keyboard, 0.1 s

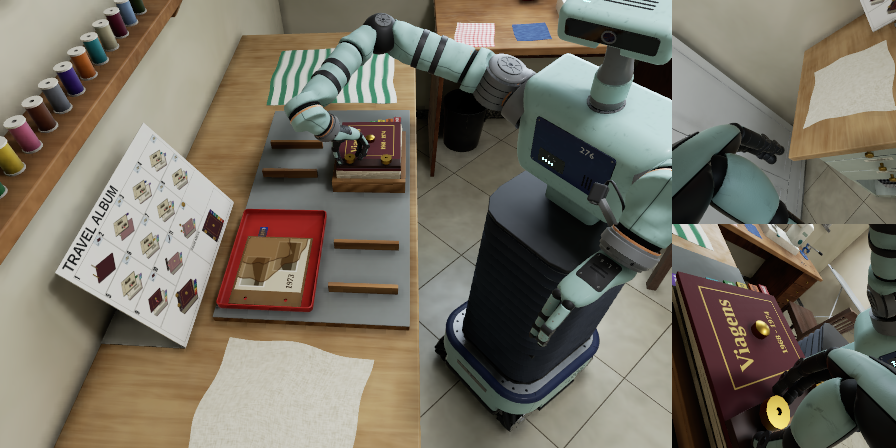R -29 785 910, 1 100 -2, 93 -1 38, 36, tips 12 15 104, 20 63 105, 5 63 105. L 261 594 337, 0 100 0, 83 0 56, 81, tips 13 10 103, 18 -89 104, 3 -90 105. Base. Camera 1798, -6 75 66, 100 8 0

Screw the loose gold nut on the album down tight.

R> q12 x1
